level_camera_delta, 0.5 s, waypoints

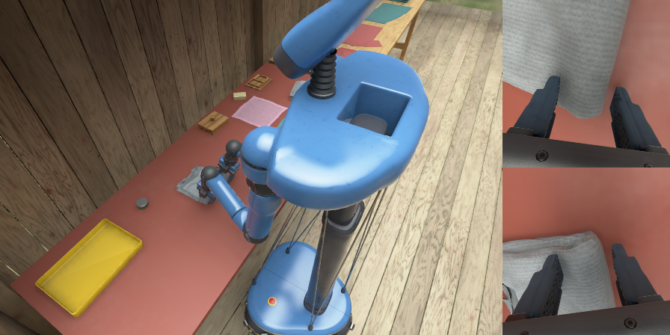R -170 1214 1089, -26 96 10, 81 27 -52, 53. L -251 1216 956, -20 96 21, 82 28 -51, 55. Base. Camera 2055, -2 73 69, 100 3 0

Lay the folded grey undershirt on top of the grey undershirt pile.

R500511500 L499510500500500500500 B500500500
